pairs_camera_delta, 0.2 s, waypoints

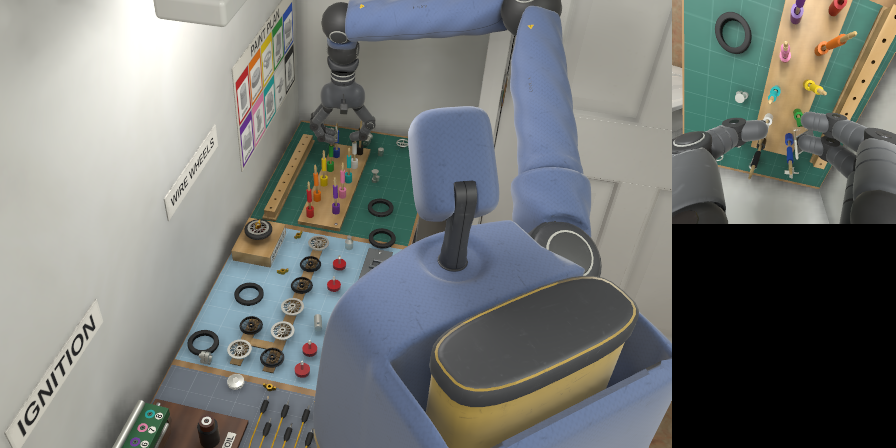R 16 -221 1964, 0 75 66, -100 -2 2, 37, tips 0 -31 159, 15 29 160, -15 29 160. Base. Camera 1249, 1 -75 -66

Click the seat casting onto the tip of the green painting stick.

position x=-4 y=+3 z=+6 rotation rx=-0.1 ry=+0.1 rz=-0.1 grip=+1 thumb thumb_x=+0 thumb_y=+0 thumb_z=-1 index index_x=+0 index_y=+0 index_z=+0 middle middle_x=+0 middle_y=+1 middle_z=+0 | base forward=+0 left=+0 turn_left=+0.0
